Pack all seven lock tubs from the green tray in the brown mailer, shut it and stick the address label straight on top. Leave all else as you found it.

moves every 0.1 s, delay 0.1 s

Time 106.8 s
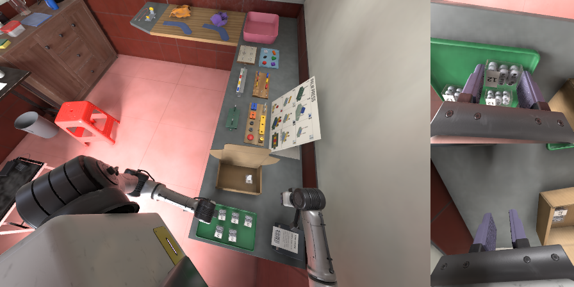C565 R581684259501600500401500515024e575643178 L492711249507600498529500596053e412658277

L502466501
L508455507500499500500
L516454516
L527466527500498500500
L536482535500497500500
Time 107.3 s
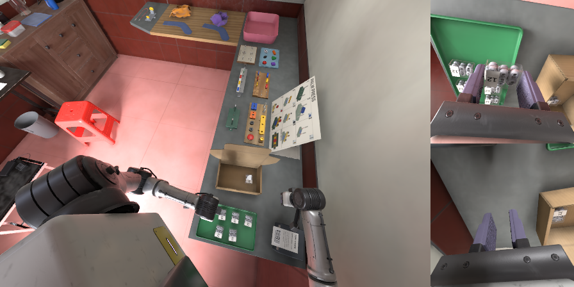C565 R581684259500600500401500515024e575643178 L496693253507600498528500596053e415659279

L541494540500496501500
L542498540500496500500
L542500540500496500500
L542500540500496500500
L542500541500496500500
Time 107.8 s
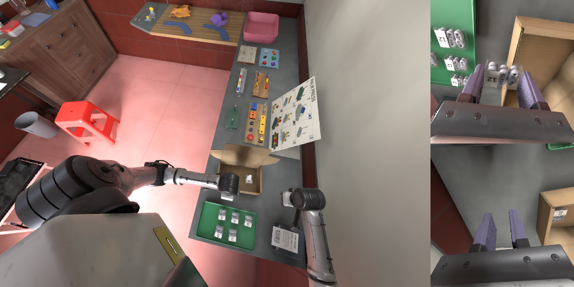C565 R581684259501600500401501515024e575643178 L518690274506600498521501598053e433659287

L541499540501496499500
L537499536501497499500
L531499529500497499500
L518500517500498500500
L506500506
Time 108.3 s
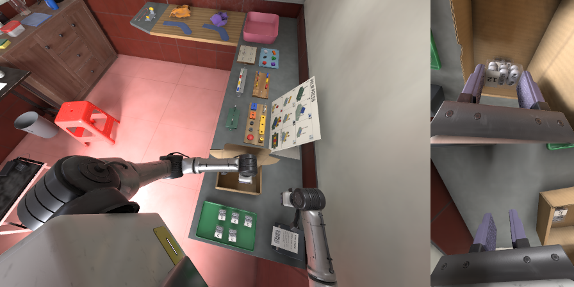C565 R581684259501600500401501515024e575643178 L537690292507600498515501599053e451656294

hold
hold
hold
hold
hold
hold
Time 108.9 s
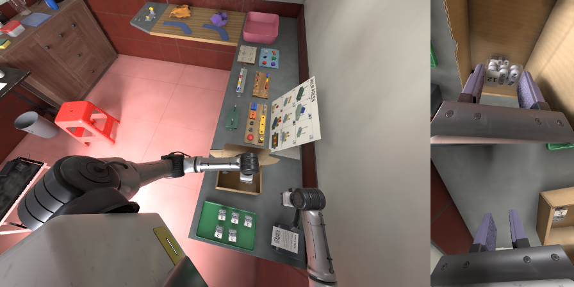C565 R581684259501600500401501515024e575643178 L537690292507600499515500599053e453655294

hold
L499517500
L499534500
L499544499
L500543500
L500533500
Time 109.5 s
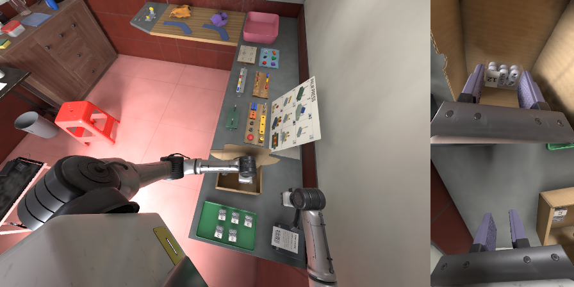C565 R581684259500600500401500515024e575643178 L537701292507600499515500599053e452656292

L500520500500500500515
L500508500
hold
hold
hold
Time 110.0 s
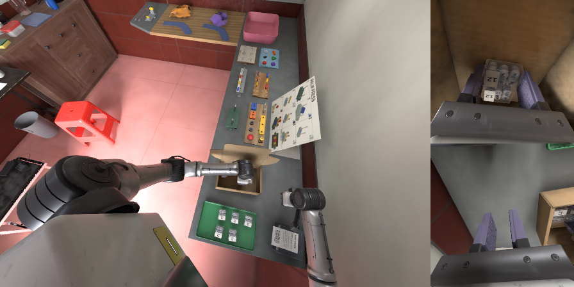C565 R581684259501600500401501515024e575643178 L537711292507600499515500599053e452657290

hold
hold
hold
L500484500
L500468499
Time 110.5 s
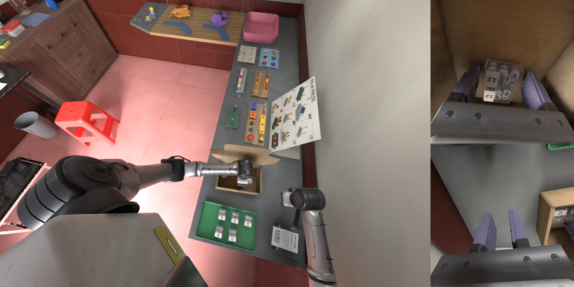C565 R581684259500600500401500515024e575643178 L537711292507600499515500599068e452657290

L499456497
L496455491
L488468476500501500500
L480486461500502500500
L475499452500503500500
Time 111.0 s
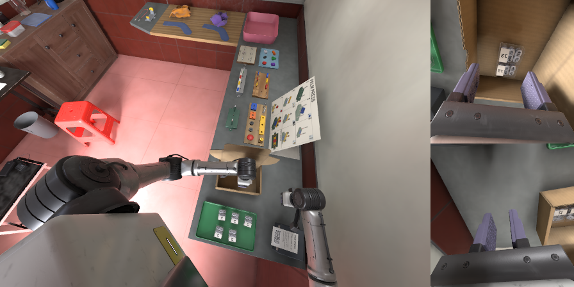C565 R581684259501600500401500515024e575643178 L533692286507600499516500599068e450657292

L475503450500503500500
L476504451500503501500
L477505451500503501500
L476505451500503500500
L476505451500503500500
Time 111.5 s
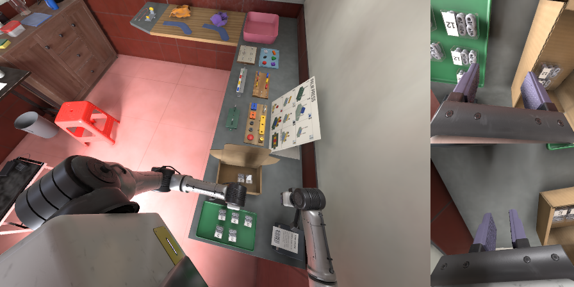C565 R581684259500600500401500515024e575643178 L521693260507600499521499598068e440661281

L476505451499503500500
L476505451499503500500
L476505452500503500500
L477506454500503500500
L483513465
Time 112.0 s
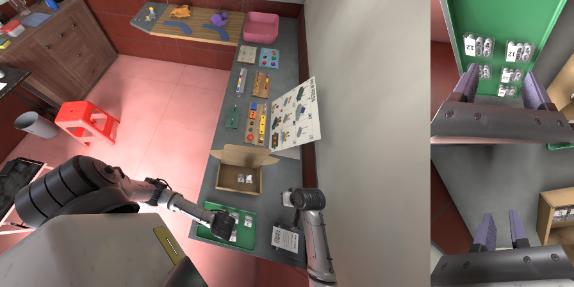C565 R581684259500600500401500515024e575643178 L508696235507600499526499596068e431663268

L489519478500501500500
L495514491500501500500
hold
hold
hold
hold
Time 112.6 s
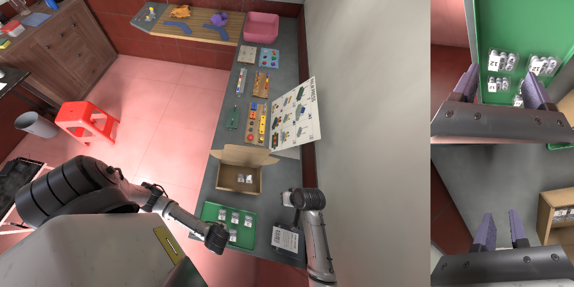C565 R581684259501600500401500515024e575643178 L504701226507600498528500596068e427663263

L500513500
L501524499500501501500
L500525499
L501518499
L500510500
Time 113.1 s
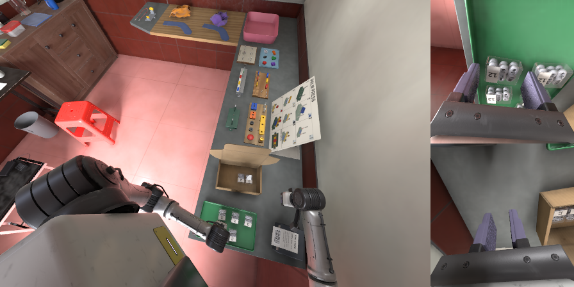C565 R581684259501600500401501515024e575643178 L504710226506600498529500596068e428664263

hold
hold
L500500500500500500483
hold
hold
hold
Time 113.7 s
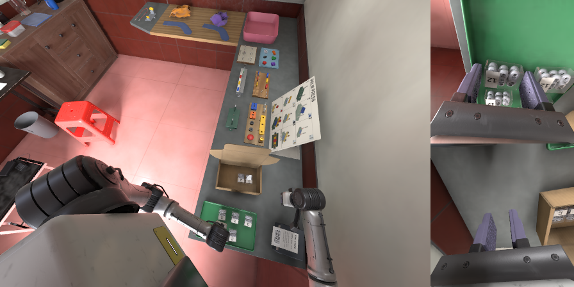C565 R581684259501600500401500515024e575643178 L504711226506600498529500596058e428663263

hold
L500499500500500500496
hold
hold
hold
L500484500
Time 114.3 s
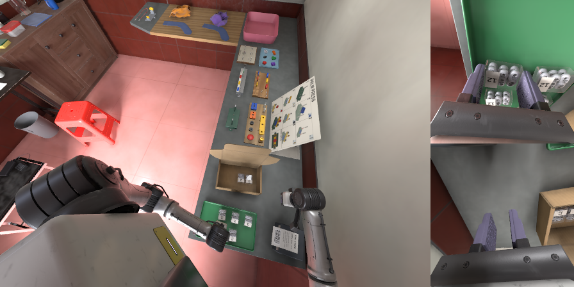C565 R581684259501600500401500515024e575643178 L504711226506600498529500596053e428663263

L500468501e502500504
L503456508500499500500
L506455518
L511466533500498500500
L515481545500497500500
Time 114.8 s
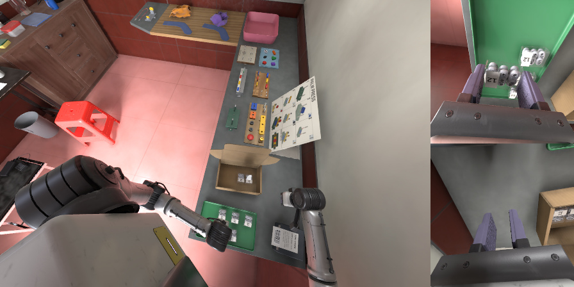C565 R581684259500600500401500515024e575643178 L506693231507600498528500596053e430663265

L517492553500497500500
L518498554500497500500
L517500553500497500500
L517500553500496500500
L517500553500496500500
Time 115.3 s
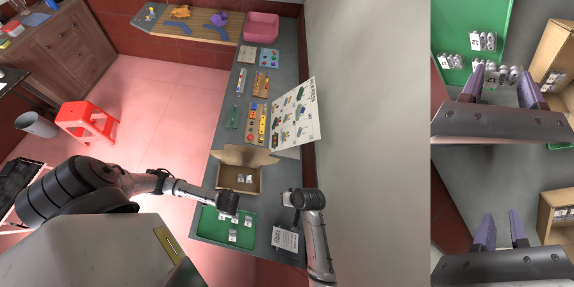C565 R581684259501600500401501515024e575643178 L514690258506600498523501597053e434662278

L517500554501497500500
L517500553501497500500
L517500552500497500500
L515500548500497500500
L513500540500497499500
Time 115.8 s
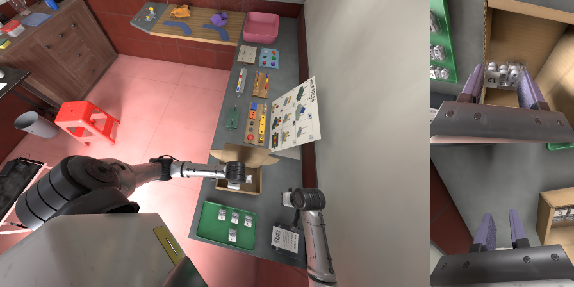C565 R581684259501600500401501515024e575643178 L523690286506600498517501599053e439658292

L508500523
L502500508
hold
hold
L500516499
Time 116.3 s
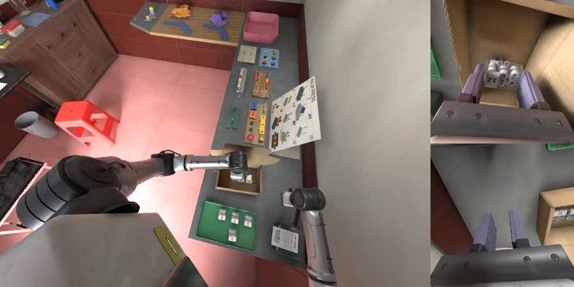C565 R581684259500600500401500515024e575643178 L526690294507600498514501599053e442656296

L500533499
L499544498501501500500
L500543499
L500532500
L500519500500500500515
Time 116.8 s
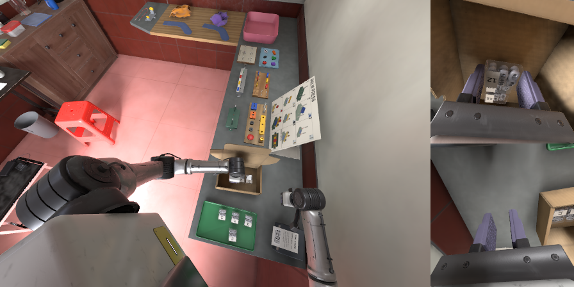C565 R581684259501600500401501515024e575643178 L526708294507600499515500599053e441657293

L500508500
hold
hold
hold
hold
